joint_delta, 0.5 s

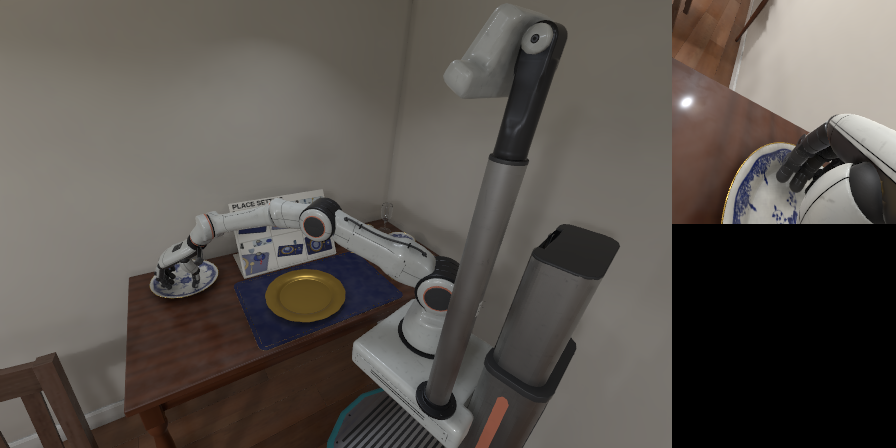R joints -27 65 46 8 36 -51, 819 432 30, 15 -8 -98, 60 80 3, 66, tips 21 23 176, 29 110 178, 6 110 178, -18 111 173, -39 113 155. Torso joints 453. Base. Camera -213 643 770, 65 -61 -46, -67 -74 4

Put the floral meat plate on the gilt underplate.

R432372739507356605501t500500500r500500500l500500500 B500500500
